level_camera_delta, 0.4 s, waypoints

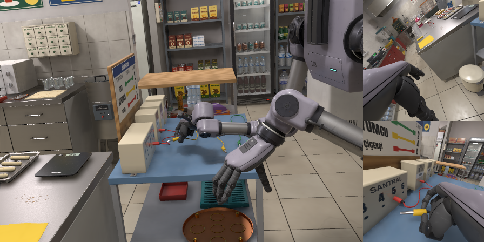R -64 530 1412, -50 86 8, -8 -14 99, 0, tips 12 35 108, 22 55 109, 5 45 63, -12 43 56, -28 40 51. L 108 410 724, 0 100 0, 100 0 9, 96, tips 15 12 123, 26 -105 124, 5 -106 125, -16 -106 122, -40 -102 103. Base. Camera 596, -3 30 95, 100 9 0

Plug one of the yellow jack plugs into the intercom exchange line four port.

R466518486502532503500t509512493i499489493m500501500r500501499l500501499 L500500500 B500500500
